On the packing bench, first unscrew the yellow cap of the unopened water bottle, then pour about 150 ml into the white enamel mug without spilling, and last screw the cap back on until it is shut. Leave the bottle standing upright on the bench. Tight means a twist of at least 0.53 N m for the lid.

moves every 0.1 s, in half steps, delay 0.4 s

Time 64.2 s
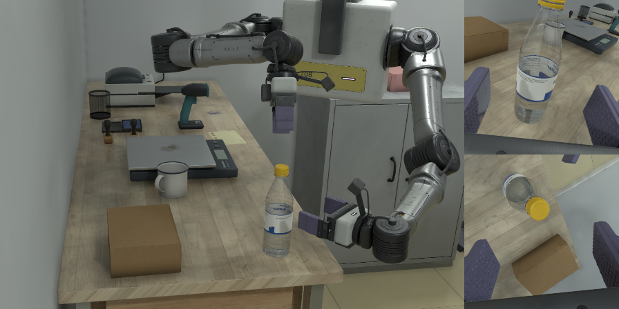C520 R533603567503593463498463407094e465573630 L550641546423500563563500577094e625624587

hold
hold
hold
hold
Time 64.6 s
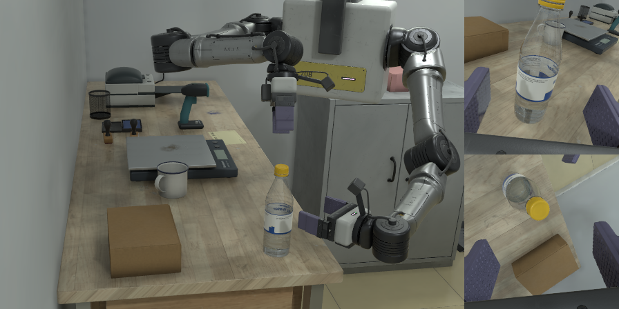C520 R533603567503593463498463407094e465573630 L550641546423500563563500577094e625624587

done
